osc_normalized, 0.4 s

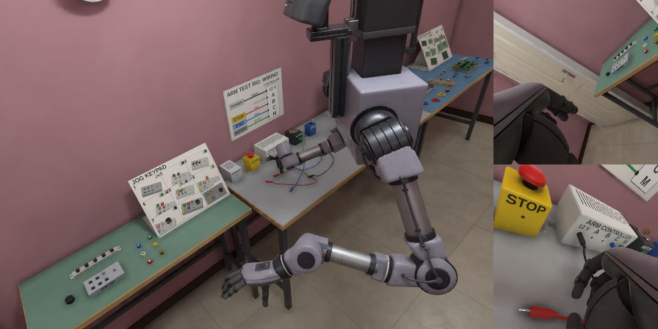R 260 -494 29, 0 0 -100, 2 -100 0, 8, tips 16 30 108, 22 63 109, 5 44 74, -11 40 66, -27 38 60. L 441 382 263, 43 27 -86, -90 26 -36, 96, tips 15 12 123, 26 -105 124, 5 -106 125, -16 -106 122, -40 -102 103. Base. Camera 351 886 1067, 5 -82 -58, -99 2 -12

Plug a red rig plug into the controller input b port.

[0.041, 0.012, -0.145, -0.001, 0.002, 0.014, 0.84, 0.000, 0.000, 0.000, 0.000, 0.000, 0.000, 0.000, 0.000, 0.000, 0.000, 0.000, 0.000, 0.000, 0.000, 0.000, 0.000, 0.000, 0.000, 0.000, 0.000, 0.000, -1.00, 0.000, 0.000, 0.000, 0.000, 0.000, 0.000, 0.000, 0.000, 0.000, 0.000, 0.000, 0.000, 0.000, 0.000, 0.000, 0.000, 0.000, 0.000]
